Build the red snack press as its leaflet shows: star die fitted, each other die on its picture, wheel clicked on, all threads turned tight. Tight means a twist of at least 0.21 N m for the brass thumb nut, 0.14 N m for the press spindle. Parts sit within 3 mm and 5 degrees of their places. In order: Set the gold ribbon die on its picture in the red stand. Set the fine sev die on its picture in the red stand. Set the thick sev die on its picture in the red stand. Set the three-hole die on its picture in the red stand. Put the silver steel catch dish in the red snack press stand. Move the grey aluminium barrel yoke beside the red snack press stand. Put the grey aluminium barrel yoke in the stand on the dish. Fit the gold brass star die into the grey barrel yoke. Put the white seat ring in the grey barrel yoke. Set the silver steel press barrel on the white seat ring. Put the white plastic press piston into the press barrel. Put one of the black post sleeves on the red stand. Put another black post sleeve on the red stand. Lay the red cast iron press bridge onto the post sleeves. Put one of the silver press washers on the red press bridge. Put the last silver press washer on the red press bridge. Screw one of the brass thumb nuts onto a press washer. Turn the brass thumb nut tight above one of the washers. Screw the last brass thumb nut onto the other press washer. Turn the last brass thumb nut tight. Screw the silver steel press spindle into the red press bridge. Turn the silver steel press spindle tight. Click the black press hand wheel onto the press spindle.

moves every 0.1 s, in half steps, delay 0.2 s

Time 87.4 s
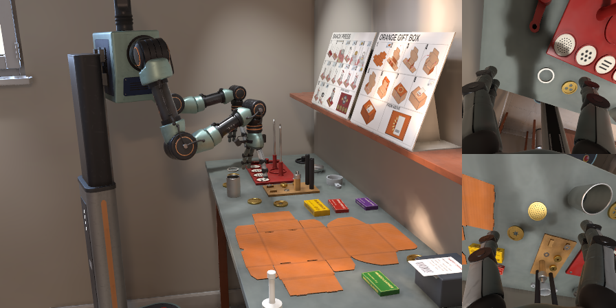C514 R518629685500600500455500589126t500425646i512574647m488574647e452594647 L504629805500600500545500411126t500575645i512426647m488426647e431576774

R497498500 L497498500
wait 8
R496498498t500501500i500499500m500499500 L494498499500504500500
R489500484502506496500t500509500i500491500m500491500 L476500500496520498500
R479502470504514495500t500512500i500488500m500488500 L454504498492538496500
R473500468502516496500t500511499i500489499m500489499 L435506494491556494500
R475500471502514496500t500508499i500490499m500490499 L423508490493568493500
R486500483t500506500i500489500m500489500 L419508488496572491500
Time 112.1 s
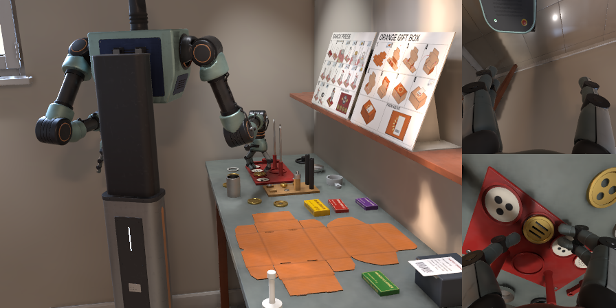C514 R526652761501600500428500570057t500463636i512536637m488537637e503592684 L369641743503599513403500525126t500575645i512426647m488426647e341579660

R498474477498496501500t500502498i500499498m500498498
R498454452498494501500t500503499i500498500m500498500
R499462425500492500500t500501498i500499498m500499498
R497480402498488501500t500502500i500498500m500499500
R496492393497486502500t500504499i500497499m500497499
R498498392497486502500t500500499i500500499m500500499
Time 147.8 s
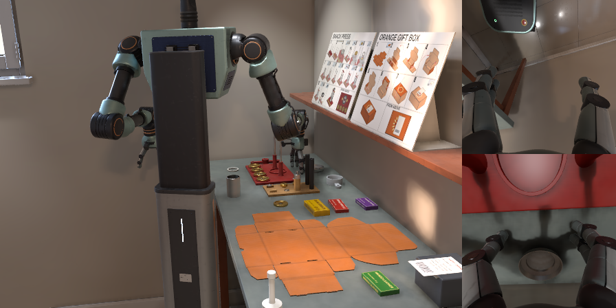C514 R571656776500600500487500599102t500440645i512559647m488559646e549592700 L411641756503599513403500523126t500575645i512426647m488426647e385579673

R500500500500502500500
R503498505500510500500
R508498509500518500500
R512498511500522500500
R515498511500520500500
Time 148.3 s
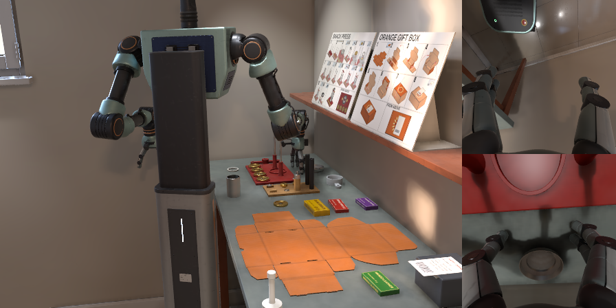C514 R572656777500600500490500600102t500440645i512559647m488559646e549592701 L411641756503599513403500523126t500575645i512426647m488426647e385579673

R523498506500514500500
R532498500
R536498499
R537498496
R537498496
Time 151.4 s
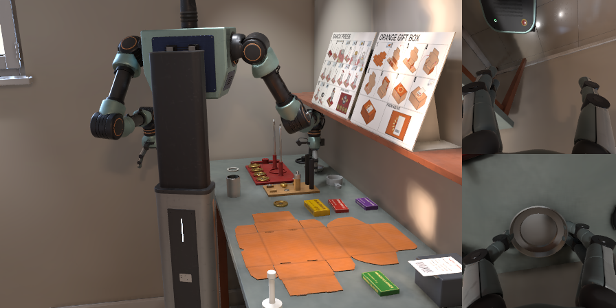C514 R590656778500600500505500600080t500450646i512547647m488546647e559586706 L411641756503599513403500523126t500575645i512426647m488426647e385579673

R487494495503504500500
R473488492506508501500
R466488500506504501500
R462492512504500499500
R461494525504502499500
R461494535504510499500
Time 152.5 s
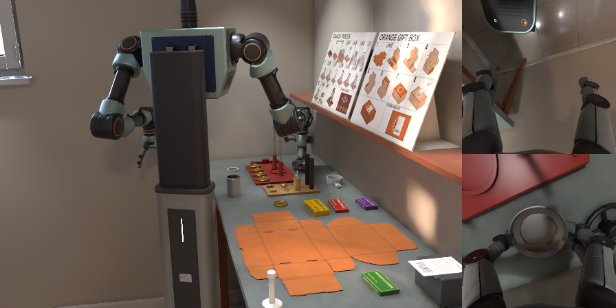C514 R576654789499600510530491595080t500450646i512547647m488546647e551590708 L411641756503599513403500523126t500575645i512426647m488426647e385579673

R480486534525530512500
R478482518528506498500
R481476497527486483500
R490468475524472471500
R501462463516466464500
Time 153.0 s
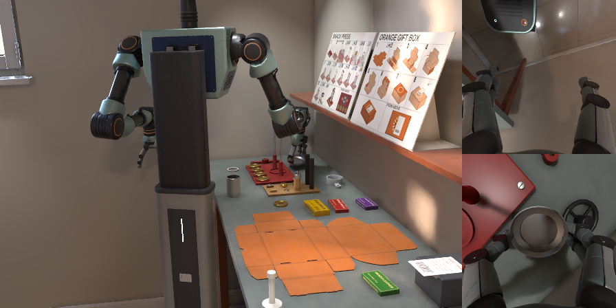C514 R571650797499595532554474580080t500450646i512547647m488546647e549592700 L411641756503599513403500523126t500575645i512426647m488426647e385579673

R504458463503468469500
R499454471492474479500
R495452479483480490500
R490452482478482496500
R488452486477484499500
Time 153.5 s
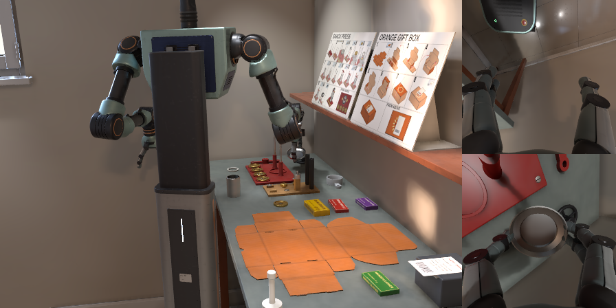C514 R571639789512592538522460589080t500450646i512547647m488546647e550592689 L411641756503599513403500523126t500575645i512426647m488426647e385579673

R487452485478486500500
R483450483487488499500
R481448484495488496500
R481446501502492496500
R482440523508496497500
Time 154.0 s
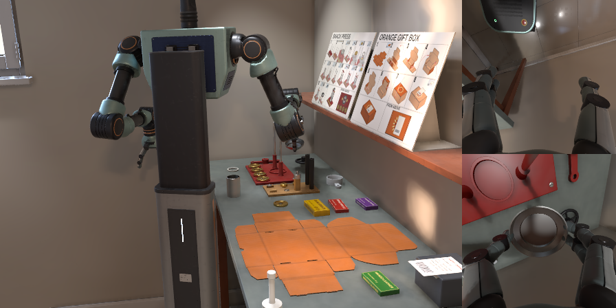C514 R568626784510596525508475596080t500450646i512547647m488546647e552591694 L411641756503599513403500523126t500575645i512426647m488426647e385579673

R481432543512498499500
R481422553514498500500
R478416556516500499500
R477414558516500499500
R476412556517500500500
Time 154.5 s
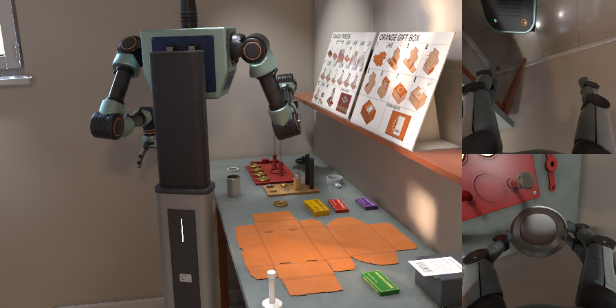C514 R563608794511593534504465594080t500450646i512547647m488546647e548591707 L411641756503599513403500523126t500575645i512426647m488426647e385579673

R477414550517502500500
R477428533513504501500
R480444516510504500500
R488470504507502500500
hold
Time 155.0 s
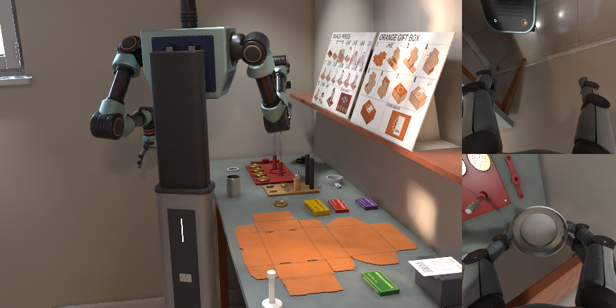C514 R556586807511588547506453588080t500450646i512547647m488546647e541588723 L411641756503599513403500523126t500575645i512426647m488426647e385579673

R500498497
hold
hold
hold
B499502497
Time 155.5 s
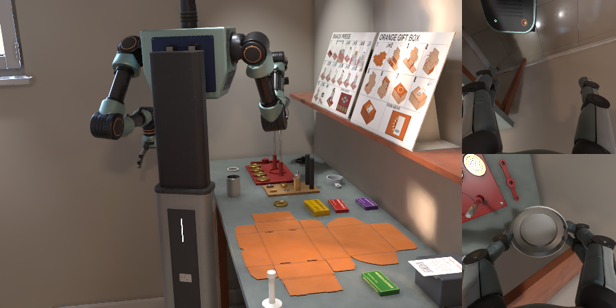C514 R556584808512587548507451587080t500450646i512547647m488546647e540588723 L411641756503599513403500523126t500575645i512426647m488426647e385579673

B498510487
B496521472
R493496497500500500500 B494531458
R487494499 B492540447
B491547439
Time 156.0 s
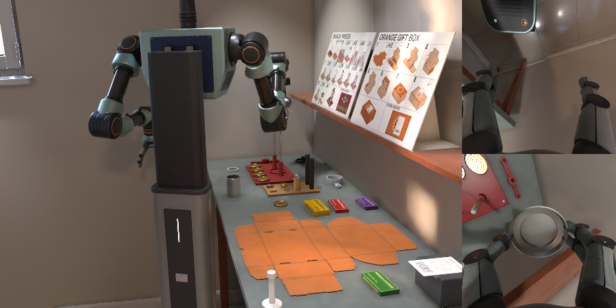C514 R558584802514587548512451586080t500450646i512547647m488546647e534588717 L410641759503599513404500529126t500575645i512426647m488426647e375579679

B491552431
B491554428
B492554428
B492551431
B492547437
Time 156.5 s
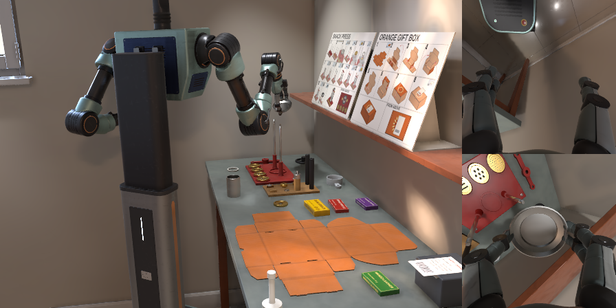C514 R554583780524587543531451581080t500450646i512547647m488546647e517588704 L401641771507599512413500549126t500575645i512426647m488426647e353579698

B493541445
B494532456
B495522469
B497512483
hold
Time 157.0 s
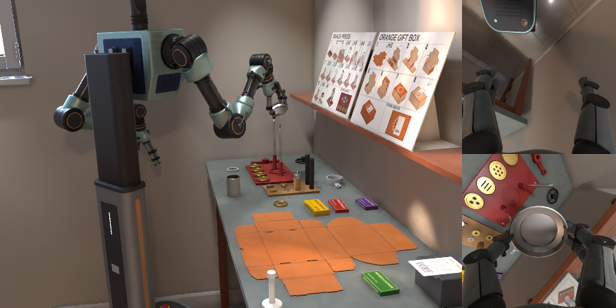C514 R547583759534587536549451572080t500450646i512547647m488546647e492588692 L396641786510599510427500568126t500575645i512426647m488426647e332579727

hold
hold
hold
hold
hold
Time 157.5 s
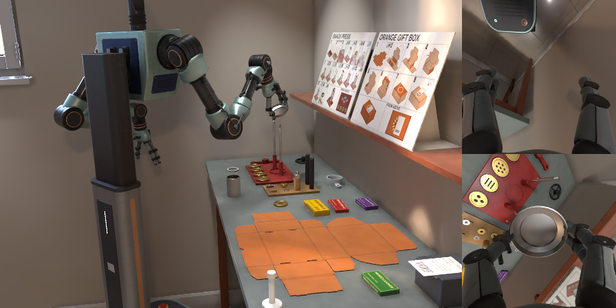C514 R548584757534587536550451571080t500450646i512547647m488546647e491588692 L397641786509599510428500570126t500575645i512426647m488426647e332579728

hold
hold
hold
hold
R494510523496502505500
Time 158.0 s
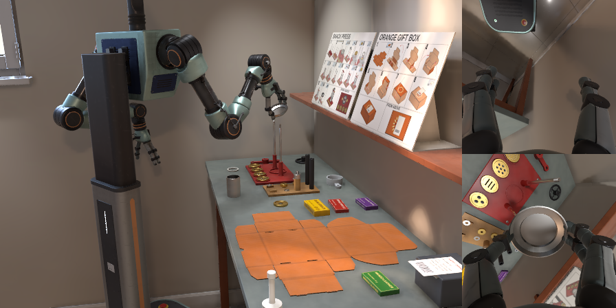C514 R547584757534587536550451571080t500450646i512547647m488546647e491588692 L396641787509599510428500570126t500575645i512426647m488426647e332579728

R491526550492502510500
R492540559489502512500
R498548550488502514500
R501558533488502514500
R505568518488502514500
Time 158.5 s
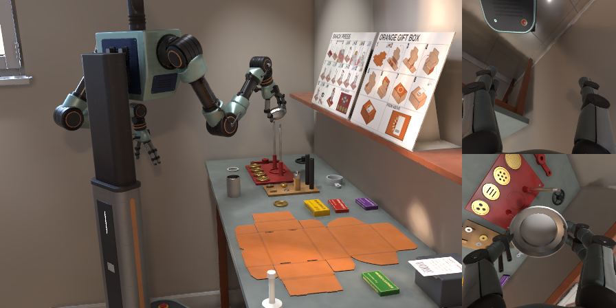C514 R546591767528591530555460573080t500450646i512547647m488546647e487586706 L396641787509599510428500570126t500575645i512426647m488426647e332579728

R506572508488502514500
R501578504486502515500
R500578503485502513500
R500578503485502513500
R500576503486504512500
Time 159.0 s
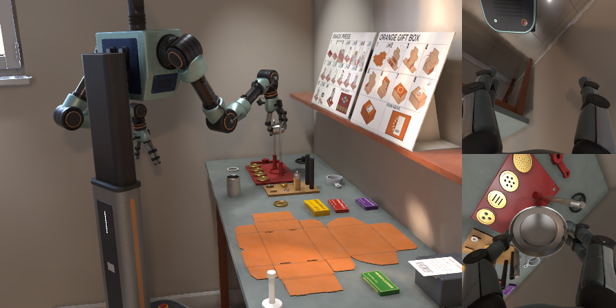C514 R547611771515598516561478576080t500450646i512547647m488546647e488584709 L397641786509599510428500570126t500575645i512426647m488426647e332579728

R500576500488504511500
R499574498490500510500
R500574497491498508500
R502570499495498506500
R502564499496498505500
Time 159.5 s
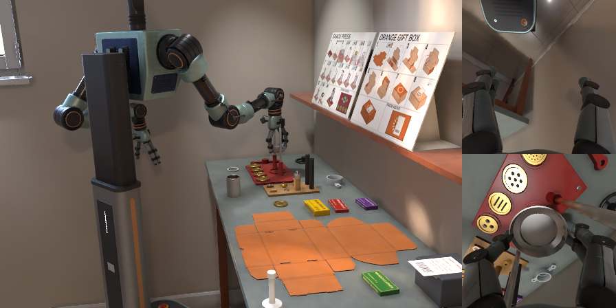C514 R547633772504600503563495577080t500450646i512547647m488546647e491580712 L396641787510599510428500570126t500575645i512426647m488426647e332579728

R500558497498496504500
R500544497498496501500
R500526497498498501500
R499510498
hold
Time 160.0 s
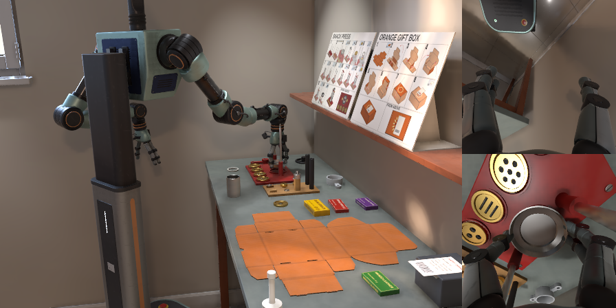C514 R548649772500600499561500579080t500450646i512547647m488546647e495577715 L397641787509599510428500570126t500575645i512426647m488426647e332579728

hold
hold
R499500498
R497506500
R498508501
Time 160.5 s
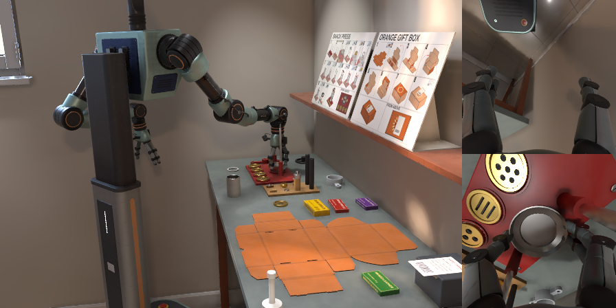C514 R548650772500600499561501579080t500450646i512547647m488546647e495577715 L396641787509599510428500570126t500575645i512426647m488426647e332579728

R500508500
R499506498
R499506498
R499504498
hold
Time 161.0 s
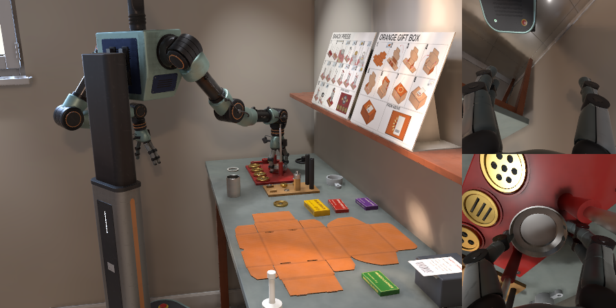C514 R548653772500600499561501579080t500450646i512547647m488546647e495576716 L396641787509599510428500570126t500575645i512426647m488426647e332579728

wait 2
Rt500508500i500493500m500493500
Rt500499500i500500501m500500501
Rt500499500i500502500m500502500
Rt500498500i500503500m500502500
Rt500497500i500503500m500503500
Rt500495500i500505500m500506500
Rt500497500
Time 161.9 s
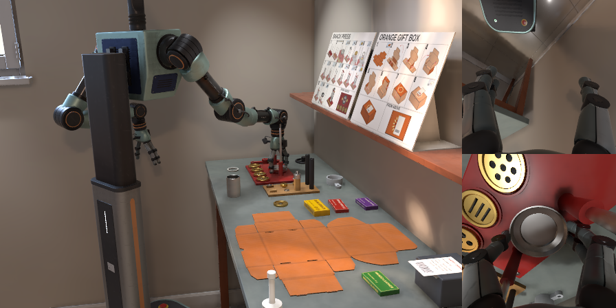C514 R548653772500600499561501579086t500447646i512550647m488549647e495576716 L396641787509599510428500570126t500575645i512426647m488426647e332579728

Rt500499500i500503499
Rt500501500
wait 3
R495470496500500497500t500506500i500495500m500496500
R489446491499502496500
R475444481501508492500i500495500
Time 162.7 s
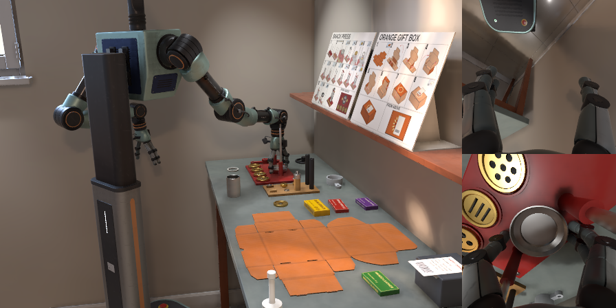C514 R548653772500600499561501579092t500445646i512554646m488554647e494577715 L396641787509599510428500570126t500575645i512426647m488426647e332579728

R461456471502512486500i500495500m500496500
R451468458507514485500m500496500
R449474448511514485500t500501500m500496500
R451478437519518485500t500499500m500500499
R459480426524522486500t500504500i500496500m500497500
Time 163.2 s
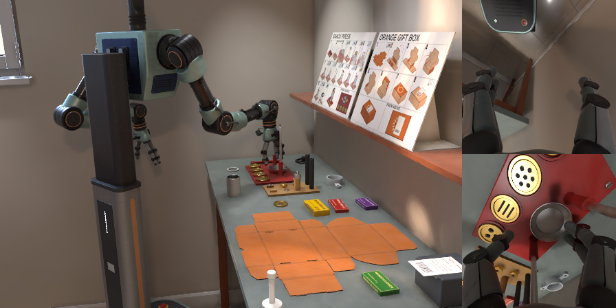C514 R539640764511599503568490573080t500450646i512547646m488548647e476590702 L396641787510599510428500570126t500575645i512426647m488426647e332579728

R479484424525528487500t500502500i500500501m500499500
R501488428525532490500t500504500i500497500m500496500
R530492438524534496500t500501500i500502500m500500499
R556494447524536500500i500501500m500501500
R582494460526540502500t500499500
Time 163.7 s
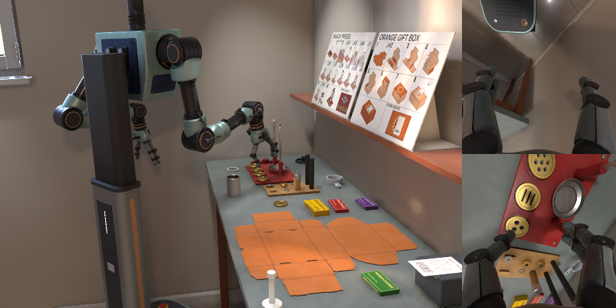C514 R534636746526595520581468550074t500453646i512544647m488545647e467597676 L396641786510599510428500570126t500575645i512426647m488426647e332579728

R597496471525542504500i500501500
R601498481522542507500
R600498489520542508500
R599502495518544509500
R600506496518548512500
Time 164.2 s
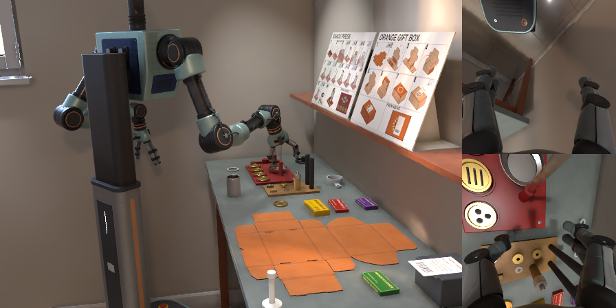C514 R558635738532590529593465508076t500453646i512546647m488547647e488590663 L397641786509599510428500570126t500575645i512426647m488426647e332579728

R599516492521552512500
R599524487522556514500
R583528483520550515500
R566528483516538513500
R555528481512530511500
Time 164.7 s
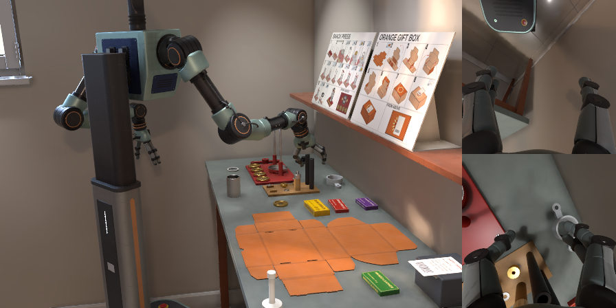C514 R586640736534589530588481457076t500453646i512546647m488547647e504583671 L397641787509599510428500570126t500575645i512426647m488426647e332579728

R548528481511526512500
R540524484508522514500
R534520486505518514500
R522510490503510508500
R508502494500504503500
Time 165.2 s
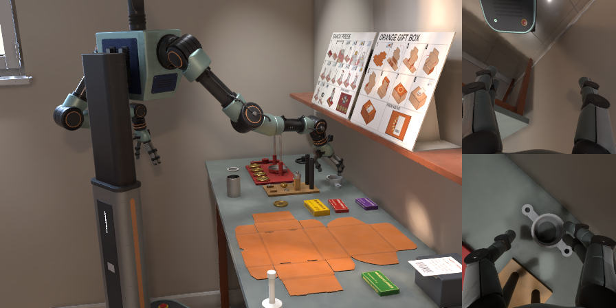C514 R600647732531590531576496436076t500453646i512546647m488547647e512576679 L397641786509599510428500570126t500575645i512426647m488426647e332579728

hold
hold
hold
hold
R498500501500508500500
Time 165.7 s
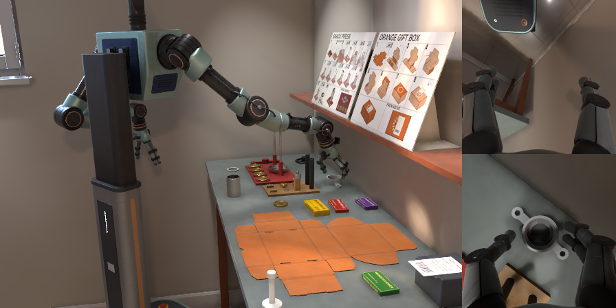C514 R603649730529591530573500432076t500453646i512546647m488547647e516572682 L397641786509599510428500570126t500575645i512426647m488426647e332579728

R500502500502514499500
R500508500502516499500
R499516498500514500500
R497526500500508500500
R500530500
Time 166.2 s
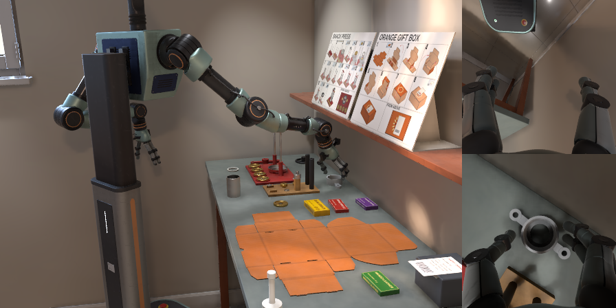C514 R603650730532590528567500426076t500453646i512546647m488547647e515573683 L397641787509599510428500570126t500575645i512426647m488426647e332579728

R498520501
hold
R496500498m500499500
Rt500504498i500496497m500495498
Rt500509492i500489488m500488488
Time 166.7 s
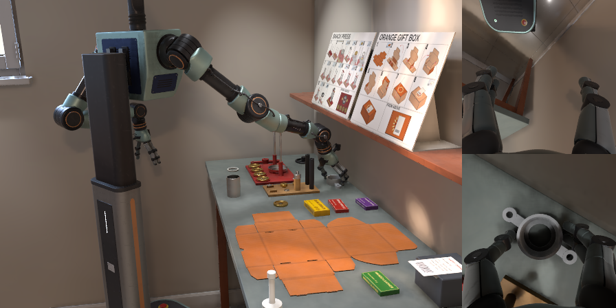C514 R603656730533590527564500423077t500453646i512546647m488547647e517571688 L396641787509599510428500570126t500575645i512426647m488426647e332579728

Rt500510491i500493494m500492494
Rt500508499i500496499m500496500
Rt500514500i500492502m500492503
Rt500520499i500484499m500483500
Rt500520496i500483498m500482498
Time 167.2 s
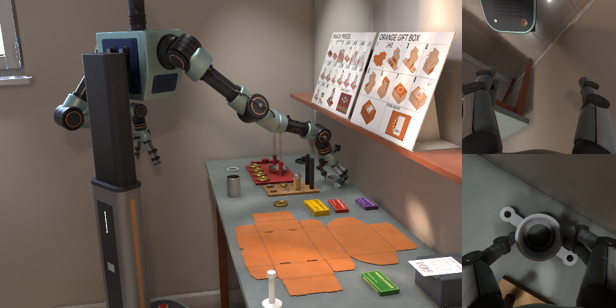C514 R603657730532591527564500423062t500460640i512539641m488540641e517571687 L397641787509599510428500570126t500575645i512426647m488426647e332579728

Rt500521494i500483496m500482496
Ri500484496m500483496
Ri500485496
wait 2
R493472505
R488450511499502496500
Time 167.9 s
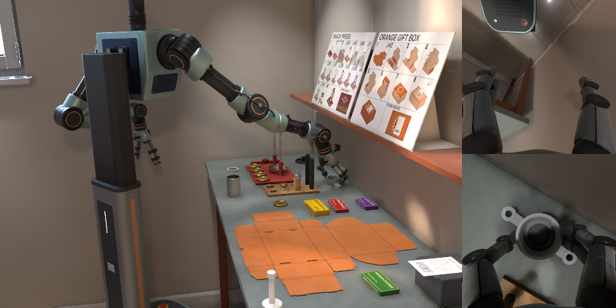C514 R603656730533591527564500423060t500461642i512537641m488538642e517571687 L397641787509599510428500570126t500575645i512426647m488426647e332579728

R471450525497504492500
R454462542497506492500
R437470556495510493500
R427474560494512495500
R419478552495512496500
